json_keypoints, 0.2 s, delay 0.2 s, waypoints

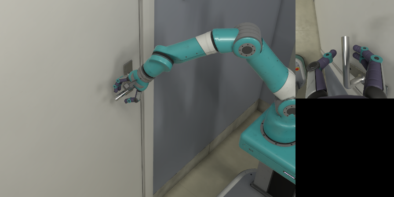R 403 -446 1018, 34 -50 -80, -1 -85 52, 35, tips 0 -25 122, 10 24 123, -10 24 123. Camera 1208 440 2224, -50 -48 -72, -69 73 0
{"arm": {"points": [362.2, -386.3, 1114.1, 403.1, -422.3, 1003.7, 402.7, -469.1, 1032.4], "thumb": [0.0, -25.2, 121.9], "index": [9.7, 24.0, 122.8], "middle": [-9.7, 24.1, 122.9]}}

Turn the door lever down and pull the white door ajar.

{"arm": {"points": [375.4, -398.0, 1076.0, 416.2, -434.6, 965.7, 416.0, -481.5, 995.1], "thumb": [0.0, -25.5, 122.0], "index": [9.7, 24.4, 122.9], "middle": [-9.7, 25.0, 122.9]}}
